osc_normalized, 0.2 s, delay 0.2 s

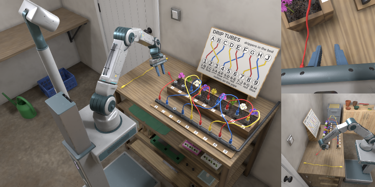R 597 72 104, -10 -38 -92, -97 26 -1, 30. Base. Camera -359 -851 1149, 46 57 -68, 72 -69 -9

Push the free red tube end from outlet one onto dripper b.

[0.194, 0.117, 0.078, 0.308, -0.147, -0.178, 0.46, 0.000, 0.000, 0.000]
